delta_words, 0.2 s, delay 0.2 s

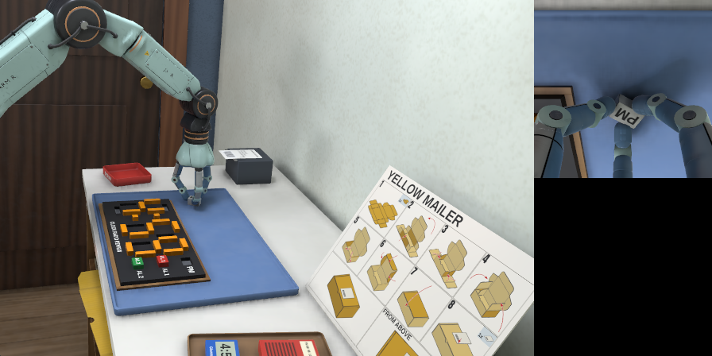R -133 577 1352, 0 100 0, 99 0 -17, 21, tips 0 -17 147, 16 9 147, -16 9 147. Base. Camera 1463, 4 35 94, 99 -10 0

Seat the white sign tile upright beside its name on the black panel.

R right 3 up 34 near 33 ccw 12 close 15t500503498i496498498m505498497 B500500500
